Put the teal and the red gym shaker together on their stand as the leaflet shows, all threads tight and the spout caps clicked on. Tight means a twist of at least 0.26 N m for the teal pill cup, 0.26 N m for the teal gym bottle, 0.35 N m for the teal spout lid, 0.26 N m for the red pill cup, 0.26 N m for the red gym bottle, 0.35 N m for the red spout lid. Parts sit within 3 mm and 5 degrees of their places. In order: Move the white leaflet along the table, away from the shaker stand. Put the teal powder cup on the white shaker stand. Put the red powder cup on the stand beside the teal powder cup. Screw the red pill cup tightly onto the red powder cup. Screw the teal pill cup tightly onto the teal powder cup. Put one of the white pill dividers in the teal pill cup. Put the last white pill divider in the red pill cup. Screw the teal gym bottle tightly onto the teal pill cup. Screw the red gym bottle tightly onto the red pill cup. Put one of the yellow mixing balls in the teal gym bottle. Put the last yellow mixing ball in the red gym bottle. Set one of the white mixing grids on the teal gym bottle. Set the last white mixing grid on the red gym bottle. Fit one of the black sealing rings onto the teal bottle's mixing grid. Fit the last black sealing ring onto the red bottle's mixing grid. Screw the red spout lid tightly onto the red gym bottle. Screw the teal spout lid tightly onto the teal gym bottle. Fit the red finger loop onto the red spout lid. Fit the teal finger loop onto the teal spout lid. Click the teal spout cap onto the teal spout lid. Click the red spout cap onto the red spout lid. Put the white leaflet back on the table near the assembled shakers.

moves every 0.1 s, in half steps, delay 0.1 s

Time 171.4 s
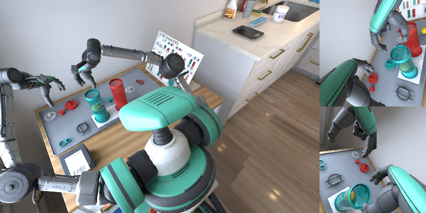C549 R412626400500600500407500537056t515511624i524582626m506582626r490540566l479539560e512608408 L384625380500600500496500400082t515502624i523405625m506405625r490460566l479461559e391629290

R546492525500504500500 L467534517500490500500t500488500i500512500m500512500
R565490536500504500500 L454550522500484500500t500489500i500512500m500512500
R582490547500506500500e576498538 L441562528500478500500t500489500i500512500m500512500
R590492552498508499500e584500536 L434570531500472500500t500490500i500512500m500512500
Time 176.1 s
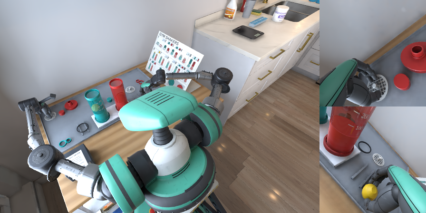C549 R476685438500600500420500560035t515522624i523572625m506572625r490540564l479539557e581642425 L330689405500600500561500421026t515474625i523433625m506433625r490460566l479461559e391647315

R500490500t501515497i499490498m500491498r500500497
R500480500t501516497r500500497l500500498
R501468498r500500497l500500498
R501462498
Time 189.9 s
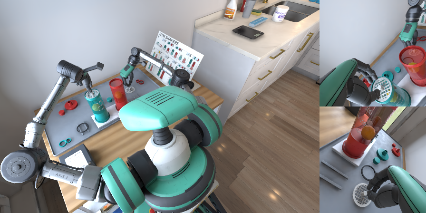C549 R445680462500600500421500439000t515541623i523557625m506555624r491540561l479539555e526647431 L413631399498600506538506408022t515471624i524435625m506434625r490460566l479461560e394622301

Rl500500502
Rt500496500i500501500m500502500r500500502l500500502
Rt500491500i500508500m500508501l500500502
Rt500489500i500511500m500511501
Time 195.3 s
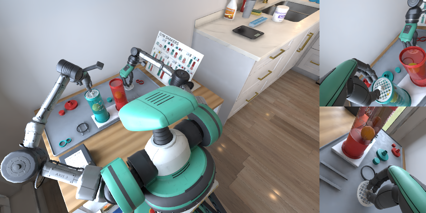C549 R445680462500600500421500439004t515537624i523556625m506557625r490543556l478541551e526647430 L413631399498600506538506408022t515471624i524435625m506434625r490460566l479461560e394622302

Rt502509497i499495498m500496498
Rt502510497r500500499
hold
R501494498i499495498 L494498494t500506500i500494500m500494500
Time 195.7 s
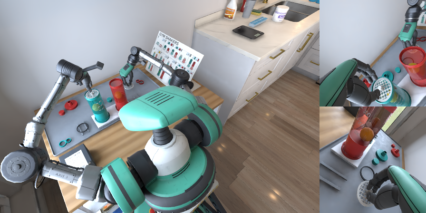C549 R445679462500600500421500439003t515538624i523555625m506556624r490543557l478541551e525647430 L413631399498600506538506408022t515471624i524435625m506434625r490460566l479461560e394622302

R501482496t501510497 L484496487t500512500i500488500m500489500
R500462493502498501500 L468494476t500516500i500484500m500484500
R499440487501496503500e496468495 L447494460t500518500i500483500m500483500
R498420482501494503500 L432502450t500518500i500483500m500482500
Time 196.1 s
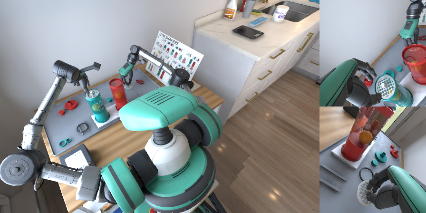C549 R445675461500600500421500438003t515538624i524556625m506556624r490543556l478541551e525645430 L409630396498600506538506408043t515482624i524424625m506424625r490460566l479461560e393623299

R497404476502490501500 L427514444t500513500i500487500
R498400474502490501500t501509497 L434532451500504500500i500493500
R497398472501490503500 L449548464499512502500t500503500
R497400469501490503500 L466560475497528501500
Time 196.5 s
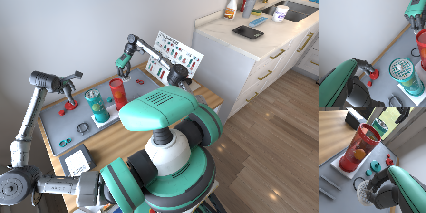C549 R444658457498600501425499434003t515538624i524556625m506557624r490543556l478541551e521635427 L396632387498600506538506408077t515499624i524407625m506407625r490460566l479461560e391630287

R496404462501490503500t501508498 L479566484497544501500e498534463
R494414451501488503500 L487568491497554501500
R493430438501488503500 L493568496496556499500
R491450427501490503500i499496499m500497499e521484502 L497572498496556499500
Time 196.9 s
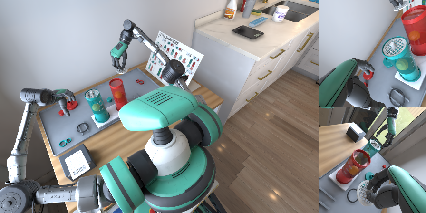C549 R443635448495600501431498428003t515538624i524556625m506556624r490543556l478541551e514625420 L389648382499600504508504400080t515501624i524406625m506406625r490460566l479461560e390638279

R491470415501490503500t501507497 L500574500497556501500e496526502
R492488411501490503500t501506498m500498499 L500576500497556501500e497522505
R490496417499490504500t500504498i500497499 L498572499499556502500
R491508437r500500501l500500501 L500574500497552501500
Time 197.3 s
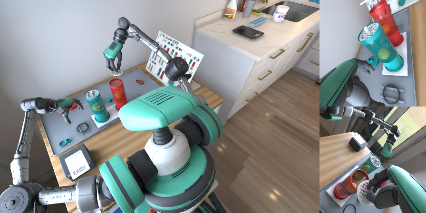C549 R440627430493600502437497422003t515538624i524556625m506557625r490543556l478541551e520622422 L389664382501600502466502406080t515501624i524406625m506406625r490460566l479461560e389644280

R495506461497498501500t500506498i499496499 L499568502499544502500
R498504477t501509498m500497499 L500556500499532502500
Rt501510497i499495498m500496498r500500499 L501540498499518502500
Rl500500499 L501522498
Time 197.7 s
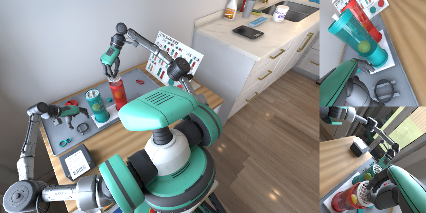C549 R439628421492600501439496421003t515537624i524555626m506557624r490543557l478541552e522624424 L388679382500600500438500422080t515501624i524406625m506406625r490460566l479461560e388649284

Rt501508497
Rt501507498i499496499m500497499 L500500500500500500500
hold
hold
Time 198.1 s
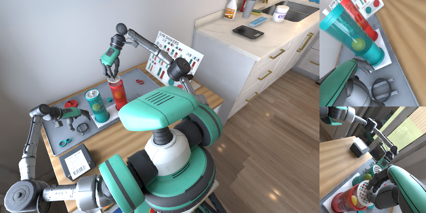C549 R439628420492600501439496421003t515538624i524555625m506557624r490542556l478541551e522625424 L389682381500600500435500424080t515501624i524406625m506406625r490460566l479461560e388649285

R502502501508498498500t501506498 L499508497
R502508504515498495500t501505498m500497499 L497518498
R500514500514500493500t501504499i499497499m500498500r500500501l501500501 L497526498
R498518499514500490500t501504499i499498499r500500502l501500502 L497528498
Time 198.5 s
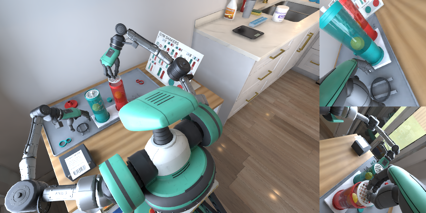C549 R439629421494600506440501420003t515538624i524555626m506557625r490542556l478541551e522624424 L388684381500600500435500424080t515501624i524406625m506406625r490460566l479461560e388650284

R499520497513500492500l501499502 L498528499
R501516498508500496500t501504499r500499502 L500524500
R501512498t501503499r500499502l500499501 L500516500e501498496
R501508498m500499499l500500502 L500510500
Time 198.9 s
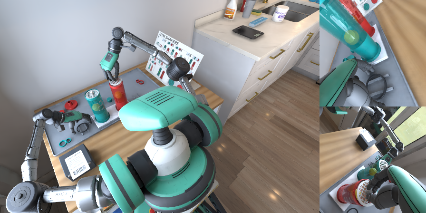C549 R439633421499599514440511421004t515537624i524555625m506557625r490542558l479541553e521624423 L388689381500600500435500424080t515501624i524406625m506406625r490460566l479461560e388652284

R499504497r500500502 L500504500
R498502496
R496502495t500506498m500498499
R497504498499500502500t501507498i499497499m500497499r499500499l501500499
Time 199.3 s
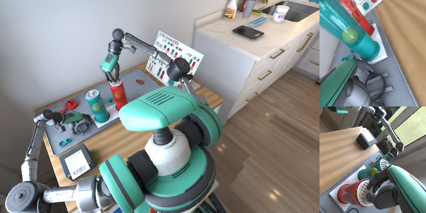C549 R439635420499599515440511421004t515537624i524555625m506557625r490541561l478540555e522624424 L388691381500600500435500424080t515501624i524406625m506406625r490460566l479461560e388651283

R498504499495500504500t501508498i499496499r499500497l500500498 Lm501499500
R502504501491500506500
R505506503490500508500r500501497l500501498
R506506506490500508500t500506498
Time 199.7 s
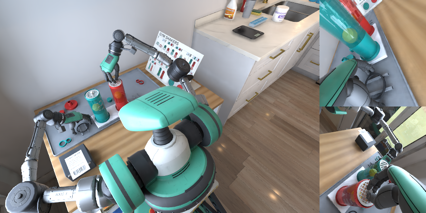C549 R438636420497599511440507420003t515538624i524555626m506557625r490541559l478541553e523626425 L388691381500600500435500424080t515501624i524406625m506406625r490460566l479461560e388651283

R504506505491500506500t500504499i500497499m500498499r500501499 Lm500499501
R502506504491500506500t500503499i500498499r500500501l501499501
Rt500502499m500499499r500499503l501499502
Rt500501500i499499500r500499503l501499503
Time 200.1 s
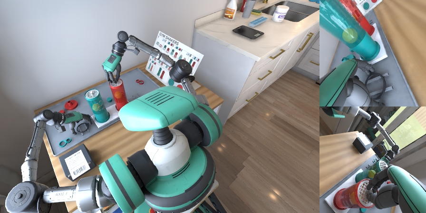C549 R439637421492600505440500420003t515537624i524555626m506557625r490542557l478541552e525630427 L387691381500600500435500424080t515501624i524406625m506406625r490460566l479461560e388651283

Rt501502500r500499503
Rt501506499i499497499m500497499
Rt501505499r500500499 Lt500497500i500502500m500502500
Rt500501500i500499500m500499500r500500499l500500499 L503498499t500492500i500508500m500508500
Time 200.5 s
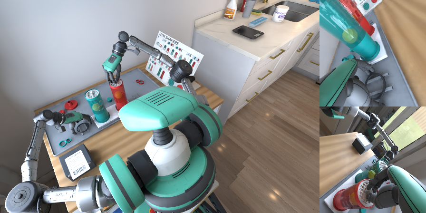C549 R439637421491600504440498420004t515537625i524555626m506557625r490541561l479540555e526630427 L388691381500600501435501424080t515501624i524406625m506406625r490460566l479461560e388651283

Rt500499500i500501500m500501500 L503494499t500499500i500501500m500501500
Rt500498500i500502500m500502500 L500494500t500498500i500501500m500502500r500500499l500500499
Rt500497500i500503500m500503500 Lt500497500i500501500m500501500r500500498l500500498
Rt500497500i500503500m500503500 Lt500498500i500502500r499500500l501500500
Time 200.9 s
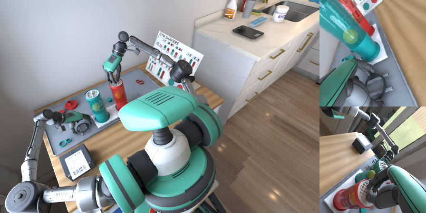C549 R439637421491600504440498420006t515536625i524557626m506558625r490541560l478540554e526630427 L388690381500600500435500424073t515497625i524409626m506409625r490460566l479461560e388651283

R500498500t500494500i500507500m500506500r500500501l500500501 Lt500496500i500504500m500505500l500500501
R501488498t500494500i500507500r500500502l501499502 Lt500496500i500504500m500505500
R501476498r500501503l501499504 Li500504500r500500501
R500466500r500500503 Li500501500m500501500
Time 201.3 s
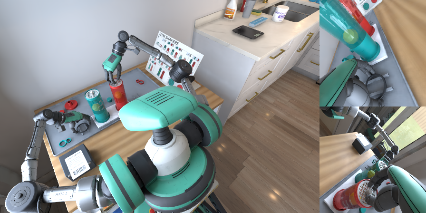C549 R439637421491600504440498420018t515530625i524563626m506564625r490541561l478540555e525630427 L388690381500600500435500424065t515493624i524413625m506414626r490460566l479461560e388651283

R500464500l500500502 Li500499500r500500498l501500498
R501470498r500500502l500500502 Lt500497500i500501500m500502500
R501482498r500500502l500500501 Lr500500497l500500498
R500490500 Lr500499498
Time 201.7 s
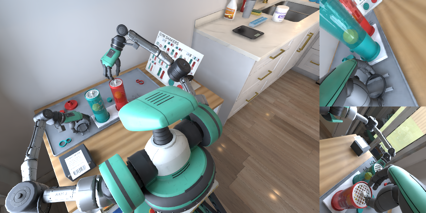C549 R439629421491600504440498420022t515528625i524565626m506565625r490541565l479539559e523626425 L388690381500600500435500424061t515491624i524415625m506415626r490460564l479461558e388651283

R500496500r500499501 Lt500498500i500501500m500502500l500499499
Lt500498500i500501500m500502500
hold
Li500501500
hold
Lr500500501
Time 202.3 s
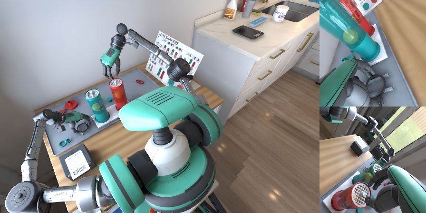C549 R439629421491600504440498420022t515528625i524565626m506565625r490540566l479539559e522626424 L388690381500600500435500424057t515489624i523417626m506417626r490459563l478460557e388651283

Lm500501500l501501501
Lt500501500m500500499
L500498500t500499500m500501500r500500501
L500490500l500500501
L501480498t500499500r500500501
L501468498
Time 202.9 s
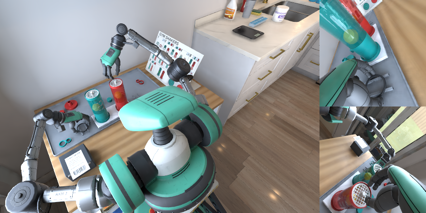C549 R439629421491600504440498420022t515528625i524565626m506565625r490540566l479539559e522626424 L388689381500600500435500424057t515489624i523417626m506417626r490459564l479461558e388651284

L500464500t500501500m500499500
L500470500t500499500m500501500
L500478500t500501500m500499500
Lt500499500m500502500
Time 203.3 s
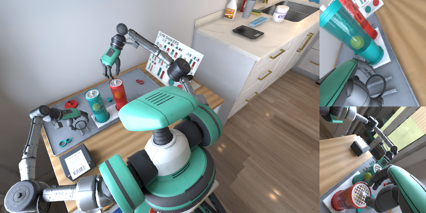C549 R439629421491600504440498420022t515528625i524565626m506565625r490540566l479539559e522626424 L388683381500600500435500424057t515489625i523417626m506417626r490459564l479461559e388650284

hold
Lt500499500
hold
hold
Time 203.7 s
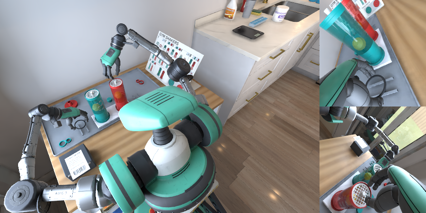C549 R439629421491600504440498420022t515528625i524565626m506565625r490540566l479539559e522626424 L388681381500600500435500424057t515489625i523417626m506418626r490459565l479461559e388649284

Rt500496501i500506501m500497498 Lr500500501
Rt500484502i498519502m499485486 Lt500501500m500498499
Rt500471501i494531501m500478467 Lt500499500m500500499
Rt500467498i495531498m501483460 Lt500501500m500499500
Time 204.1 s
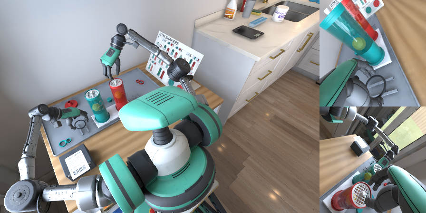C549 R439629421491600504440498420028t515523626i524573627m505559621r490540566l479539559e522626424 L388681381500600500435500424057t515489625i523417626m506418626r490459565l479461559e388649284

Rt500475496i494521495m501494469
Rm501499485 Lt500499500m500502500
Rm500500494 Lt500499500m501500500
Rm500501496 Lm500502500
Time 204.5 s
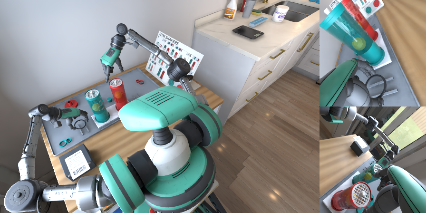C549 R439629421491600504440498420067t515490624i516601625m506543579r490540566l479539559e522626424 L388681381500600500435500424059t515490625i523417626m506417626r490459565l479461559e388649284

hold
Rm500501498
R501498503t500509501i499497500 L502494501
R501498517t500514501i499491500 L503484499
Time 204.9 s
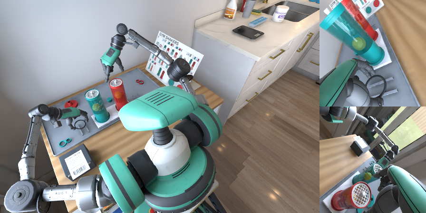C549 R439629421491600504440498420069t515488623i516601625m506544575r490540566l479539559e522626424 L388681381500600500435500424058t515490625i523417626m506418626r490459565l479461559e388649284

R500500533498502499500t500515499i499490500 L501468498500498500500
R497504558499508497500t500512493e484486487 L500444500500496500500
R496514574499510497500t501513485i500493490 L500422500500494500500e502470508
R498534575499512497500t501510485i501490484 L500404500500490500500
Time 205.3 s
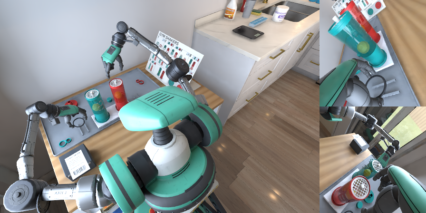C549 R439629428492600503438498422046t515505622i515590626m506544575r490540566l479539559e520624423 L388674381500600500436500423058t515490625i524417626m506418626r490459565l479461559e388648285

R499558564498512496500t501510489i501490483 L502394501500488500500
R499586552499512494500t501512495i501490490 L504396501498488499500m500498500
R500602540499512494500i501489497 L507396504498488499500t500499500m500501500
R500608529499512497500t501510500i501489500 L512398510500486500500m500499500e506454530
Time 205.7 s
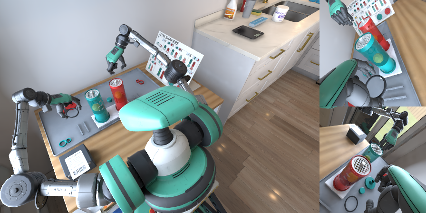C549 R439641442496600502431499427026t516520607i516577608m506544575r490540566l479539559e519629424 L388653381500600500443500418058t515490625i524417626m506418626r490459565l479461559e389640289

R500610522498512499500t500499500i500500499m500500499 L523406515500486500500m500502500e512452529
R501610517498512499500t499494500i500501500m500500499 L535424523500488500500
R499608516498512496500t500497500i501496500m500499500 L547448534500488500500
R500598514498510496500t500502500i500496501m500500501 L563468549500486500500
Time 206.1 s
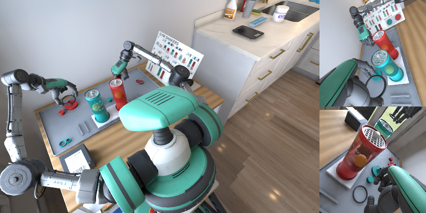C549 R438666448498600501425499434018t517524607i517571607m506544574r490540566l479539559e525641430 L393633385500600500451500413058t515490625i524417626m506418626r490459565l479461559e391631296

R501580510498506499500t501504500i501495500e514532507 L575482554500486500500
R500554507500504500500t501505500i500498500 L572494550502490501500
R501530503 L560502540502492501500e509486523
R500512500t500503500 L540506526m500498500e507488514
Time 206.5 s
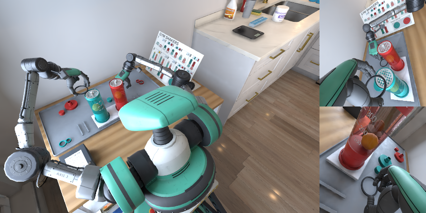C549 R438683451500600500421500438013t517526607i518565608m506544575r490540566l479539559e528649431 L407628395500600500460500408057t515490625i524417626m506418626r490459565l479461559e393626304

Rt500499499i500498499m500500499r500500499 L523504515m500500499
R500498500t500498500i500499500r499500500 L510502507m500499500
Rt500499500i500499500r499500500 Lm500501500
Rt500501500i500499500m500500499r500500499l500500499
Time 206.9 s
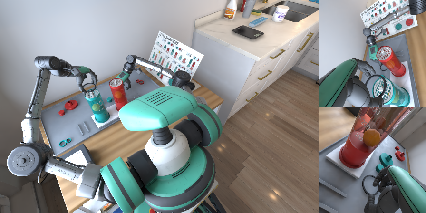C549 R438685451500600500421500439011t517527606i518564608m506543574r490540566l479539559e528650431 L413630400500600500462500408058t515490625i524417626m506417625r490459565l479461559e394625307

Rt500502500i500501500m500500501r501500500l501500500 Lm500500499
Rt500502500i500501500m500500501 Lm500501500
Rr500500501l500500501 Lm500499500
Lm500502500
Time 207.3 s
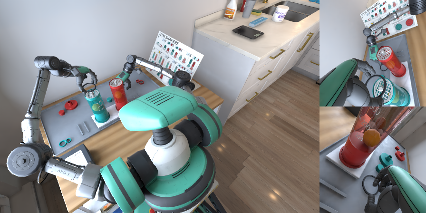C549 R438685451500600500421500439010t517529607i518565608m506543574r490540565l479539559e528650431 L413629400500600500462500408058t515490625i524417626m506417625r490459565l479461559e394625306

Lm500499500
Lm500502500
hold
L500502500
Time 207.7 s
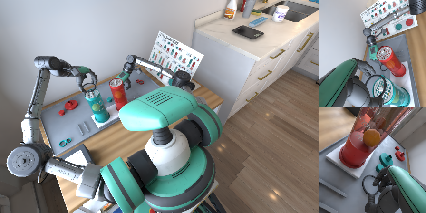C549 R438685451500600500421500439010t517529607i518565608m506543574r490540566l478539560e528650431 L413630400500600500462500408058t515490625i524417626m506417625r490459565l479461559e394625306

R497500501 L500508500498498499500
R493502503 L499516497
R491510503 L499524497499500497500m500498500
R491518503 L499526497m500501500
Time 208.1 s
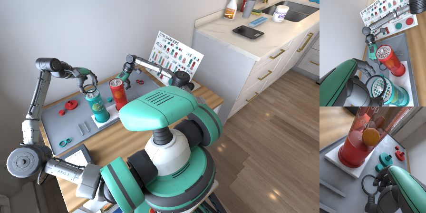C549 R437686451500600500421500439010t517529607i518565608m506543574r490540566l478539560e527650431 L413632399501600499463500407057t515490625i524417626m506418625r490459565l479461559e394626306

R493524503 L500524500m500499500
R496524502 L500520500m500502500
R499522502 L503514499
R500520500 L501508498
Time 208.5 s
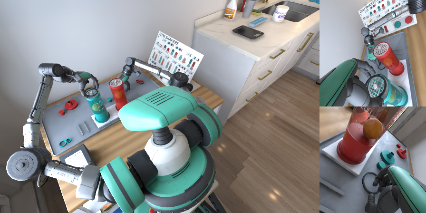C549 R436691452500600500421500439010t517529607i518565608m506543574r490540566l478539560e525652431 L413637399501600499462500407058t515490625i524417626m506417626r490459565l479461559e392629304

R501514498 Lm500501500
R501508498 L500500500
hold
hold
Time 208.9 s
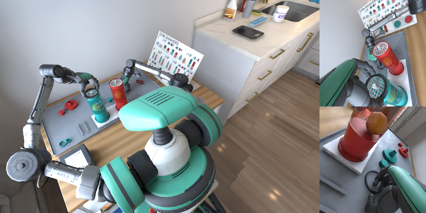C549 R436694452500600500421500438010t517529607i518565608m506543574r490540566l478539560e525654431 L413638399501600499462500407059t515491625i524417626m506417626r490459565l479461559e392629304

R500500500 Lt500497500i500501500
R500502500 Lt500495500m500503499r500500499
Ll500500499
Lr500500498
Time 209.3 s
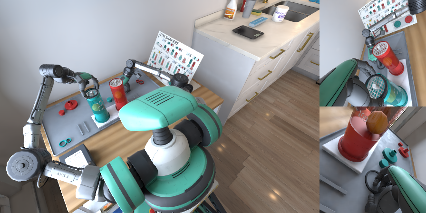C549 R436694452500600500421500439010t517529607i518565608m506543574r490540566l478539560e525654431 L413638399501600499462500407061t515492625i524417625m506415626r490459565l479461559e392629304

R500500500 Ll500500498
Lr500500498
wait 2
R501500498
R501502498
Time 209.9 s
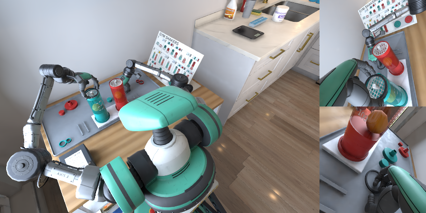C549 R436694452500600500421500439010t517529607i518565608m506543574r490540566l478539560e525654431 L413638399501600499462500407061t515492625i524417626m506415625r490459562l478461557e392629304

hold
R500502500
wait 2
R502494501
R502484501
R500476500e498484499
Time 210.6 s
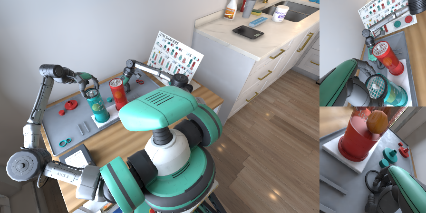C549 R436694452500600500421500438010t517529607i518565608m506543574r490540566l478539560e525654431 L413638399501600499462500407061t515492625i524417626m506415625r490459562l478461557e392629304

R499472497e498482499
R501472498e498486499
R501480498e498490499
R500484500
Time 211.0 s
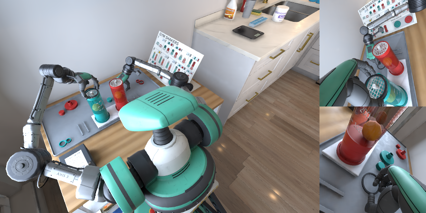C549 R436689452500600500421500439010t517529607i518565608m506543574r490540566l478539560e525651430 L413638399501600499462500407061t515492625i524417626m506415625r490459562l478461557e392629304

R500488500
hold
hold
hold
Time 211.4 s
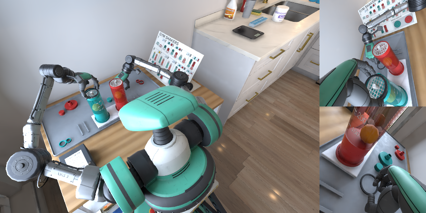C549 R436687452500600500421500439010t517529607i518565608m506543574r490540566l478539560e525650430 L413638399501600499462500407061t515492625i524417626m506415625r490459562l478461557e392629304

Lt500497500m500502500
Lt501500500i500501500m500501500
Lt500501500i500499500m500499500
Lt500502500i500498500m500498500
Lt500502500i500497500m500497500
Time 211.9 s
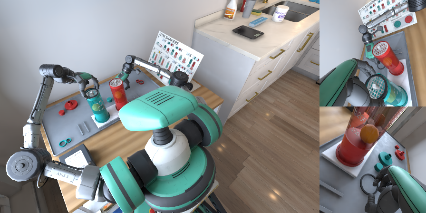C549 R436687452500600500421500439010t517529607i518565608m506543574r490540566l478539560e525650430 L413638399501600499462500407063t515493624i524416626m506414626r490459562l478461557e392629304

Lt500503500i500496500m500497500
Lt500505500i500493500m500494500r500500501l500500501
Lr500500502l500500502
Lm500497500
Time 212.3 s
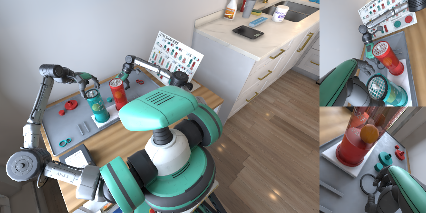C549 R436687452500600500421500439010t517529607i518565608m506543574r490540566l478539560e525650430 L413638399501600499462500407073t515497625i524410626m506409626r490460563l478461557e392629304

Lr500500502l501500502
L500494500r500500502
L500486500
L501474498
L501466498
